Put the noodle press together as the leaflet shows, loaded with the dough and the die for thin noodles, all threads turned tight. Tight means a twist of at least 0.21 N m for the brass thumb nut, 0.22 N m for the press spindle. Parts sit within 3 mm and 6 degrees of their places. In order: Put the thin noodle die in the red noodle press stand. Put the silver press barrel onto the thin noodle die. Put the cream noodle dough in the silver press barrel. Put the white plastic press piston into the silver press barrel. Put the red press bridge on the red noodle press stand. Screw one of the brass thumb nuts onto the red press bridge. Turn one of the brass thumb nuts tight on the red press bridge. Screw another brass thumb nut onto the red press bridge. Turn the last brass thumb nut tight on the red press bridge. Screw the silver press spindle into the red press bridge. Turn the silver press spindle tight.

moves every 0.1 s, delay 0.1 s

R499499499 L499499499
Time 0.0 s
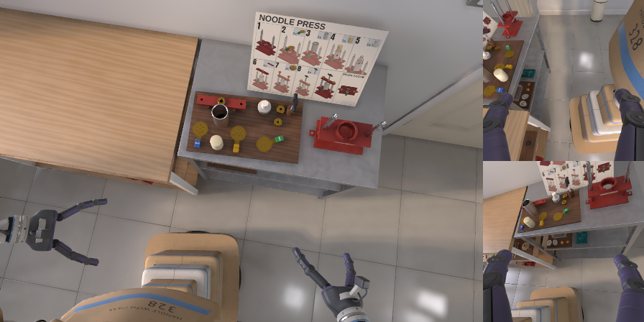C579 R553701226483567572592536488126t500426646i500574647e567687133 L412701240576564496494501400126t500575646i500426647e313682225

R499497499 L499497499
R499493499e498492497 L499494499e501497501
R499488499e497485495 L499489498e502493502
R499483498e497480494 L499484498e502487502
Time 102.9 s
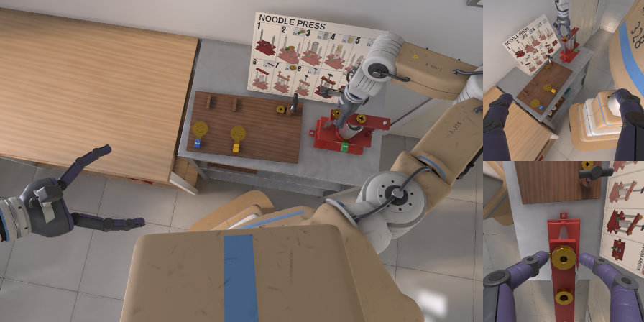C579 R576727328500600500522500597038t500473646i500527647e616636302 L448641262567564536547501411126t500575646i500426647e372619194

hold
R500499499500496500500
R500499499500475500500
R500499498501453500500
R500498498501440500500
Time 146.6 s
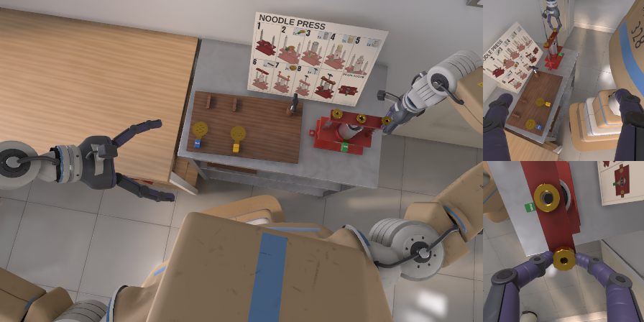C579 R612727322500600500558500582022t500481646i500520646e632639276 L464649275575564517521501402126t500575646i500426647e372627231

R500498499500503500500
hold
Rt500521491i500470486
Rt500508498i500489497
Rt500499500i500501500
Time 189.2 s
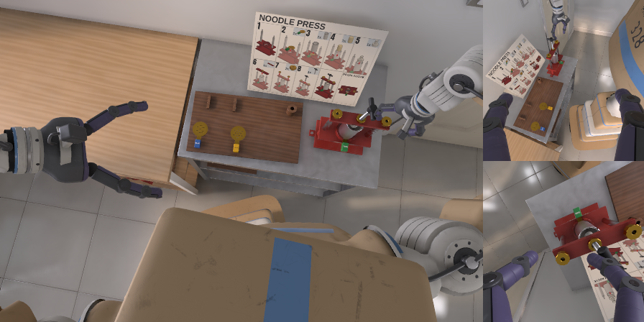C579 R605708311500600500417500555060t500459646i500536647e634615274 L464625275575564517521501402126t500575646i500426647e372602230

Ri500502500
Ri500503500
R498499499i500504500
R490499502500496500500i500504500
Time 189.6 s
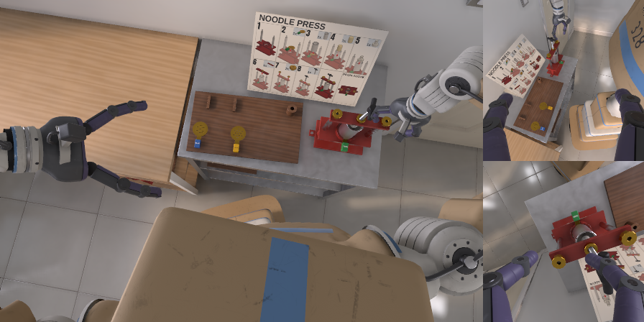C579 R604708311500600500416500554060t500459646i500536646e634615274 L464625275575564517521501402126t500575646i500426647e372602230

R482499507500492500500i500505500
R480499515500490499500i500506500
R485499521500490499500i500506500e482494524
R494499525500490500500i500507500
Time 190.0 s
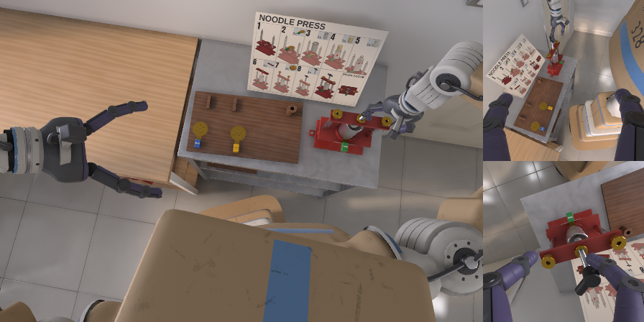C579 R598708316500600500411500545061t500459646i500537646e628614281 L464625275575564517521501402126t500575646i500426647e372602230

R503499526500491500500
R513499522500491500500i500505500
R520499517501491500500
R525499509501491500500i500501501
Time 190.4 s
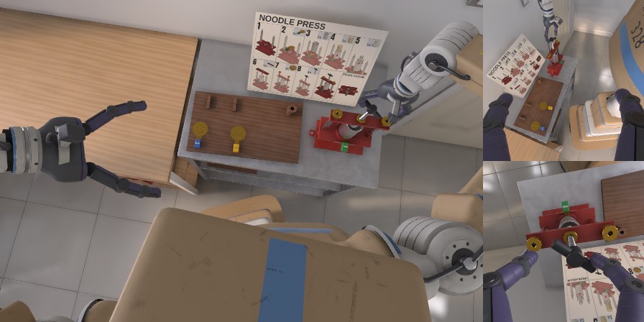C579 R600708326500600499405500532068t500459646i500544646e625613285 L464625275575564517521501402126t500575646i500426647e372602230

R526499500501491499500i500498501
R522500490500490499500i500495501
R517500483500490499500i500492500
R508500478500490500500i500490500
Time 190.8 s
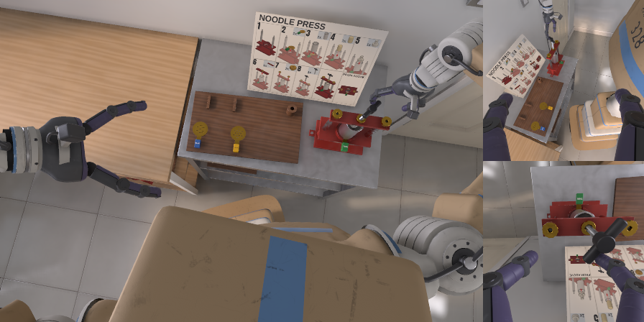C579 R609709326500600500402500519072t500459646i500548647e629614281 L464625275575564517521501402126t500575646i500426647e372602230

R499500474500490500500i500491500
R488499477500490500500i500494500
R481499484500490499500
R476499494499490499500i500501500
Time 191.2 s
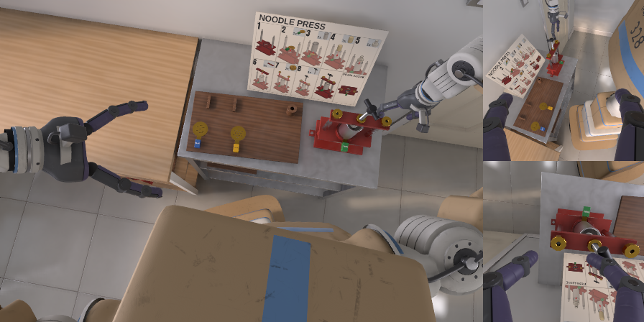C579 R608709318499600501400499506059t500459646i500535647e632614277 L464624275575564517521501402126t500575646i500426647e372602230

R474500503499490500500i500503500
R477500513500490500500i500505500
R483499520500490500500i500507500
R491499524500491500500i500508500e480494522
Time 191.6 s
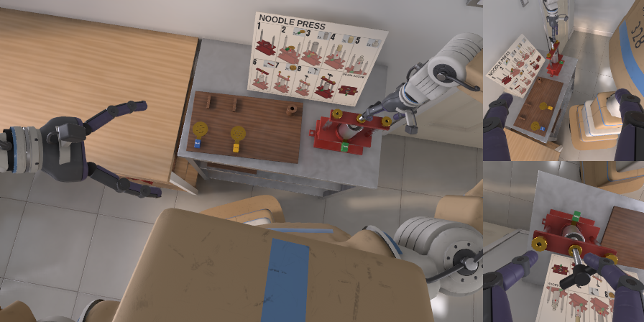C579 R599709321500600500400500491059t500459646i500535646e626614284 L464625275575564517521501402126t500575646i500426647e372602230

R498498527501491501500i500508500e481496518
R508498525501491500500
R516499519501491500500
R522499511501491500500
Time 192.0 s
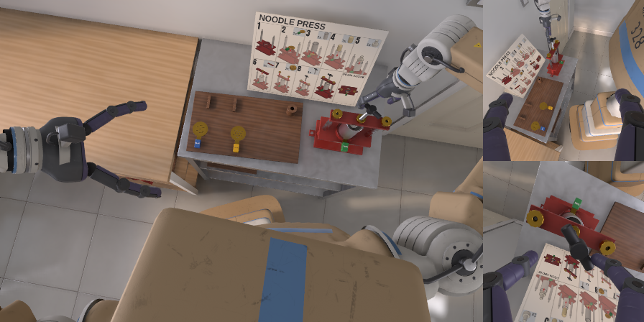C579 R600709331500600499403499478069t500459646i500545646e621613289 L464625275575564517521501402126t500575646i500426647e372602230

R524499502501491499500i500496500
R522499492500490499500i500494501
R518500483500490499500i500492501
R510500476500490499500i500492500
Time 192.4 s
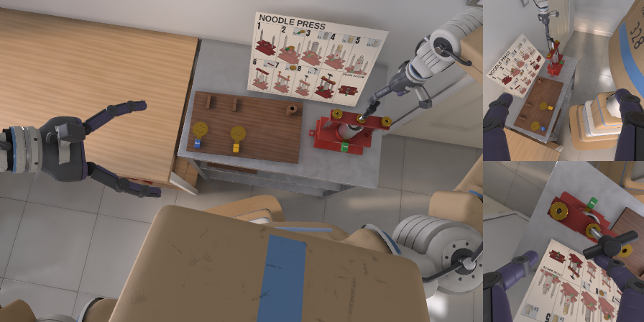C579 R608709333499600500406499465068t500459646i500544647e624613286 L464625276575564517521501402126t500575646i500426647e372602230

R501500473500490500500i500495500
R490499477500490500500i500498500
R482500483500491500500i500501500
R476500491499494499500i500504500
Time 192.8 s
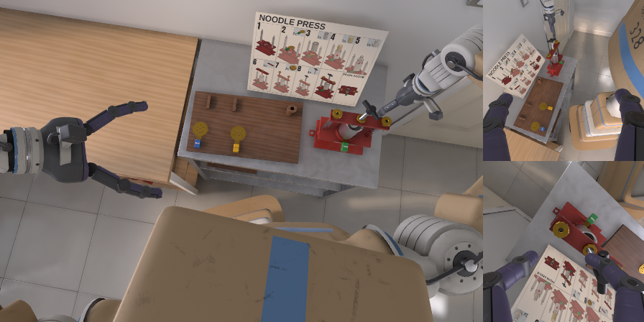C579 R608710324499600500412500452058t500459646i500534646e628613281 L464624275575564517521501402126t500575646i500426647e372602230

R474500498i500505500
R475499506500499500500i500507501
R480499512t500506500i500496501
R484498505t500512500i500495500e487496512
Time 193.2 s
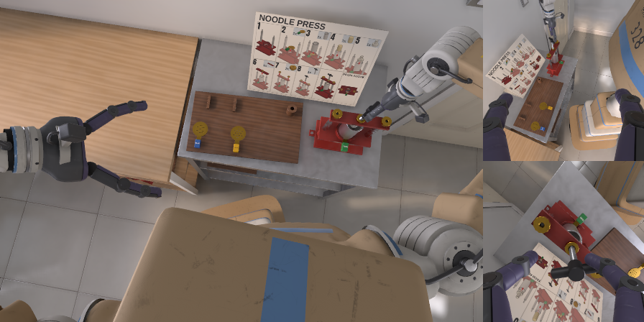C579 R598710324500600500414500449061t500459646i500537647e624613287 L464625275575564517521501402126t500575646i500426647e372602230

R488498495i500495500
R493498492t500505500i500501500
Rt500503499i500494499
Rt500510497i500482496
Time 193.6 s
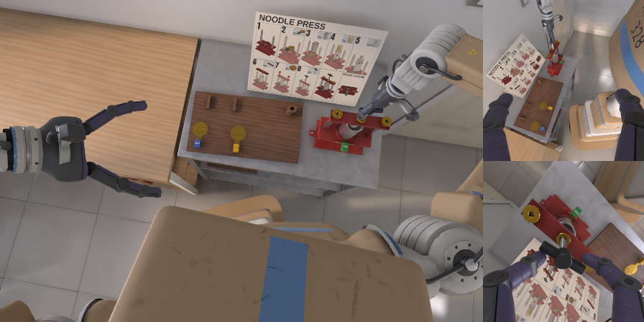C579 R594710324500600500414500449046t500469646i500532647e623612288 L464625275575564517521501402126t500575646i500426647e372602230

Rt500517495i500474492
Rt500523492i500470487
Rt500522491i500474487
Rt500516493
